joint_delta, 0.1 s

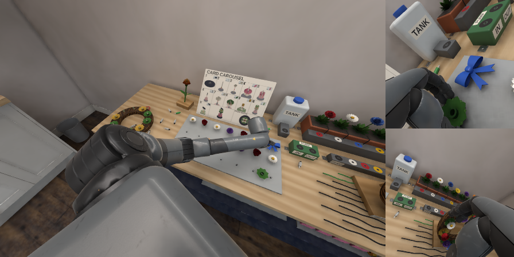R joints 30 79 2 127 74 -93 43, 520 -312 419, 0 0 -100, 100 0 0, 96, tips 17 -13 122, 29 106 123, 6 107 125, -18 107 121. L joints 32 15 -36 74 10 -60 37, 675 91 27, 0 0 -100, -100 9 0, 51, tips 17 -12 124, 27 -80 124, 6 -80 124, -13 -41 64. Torso joints 718. Base. Head 45 50. Camera 105 54 649, 46 46 -76, 71 -71 0

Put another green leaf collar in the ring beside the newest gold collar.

Rt500500500 L500500500500500500500485t500496500i500502500m500501500r500500497 B500500500 E500500
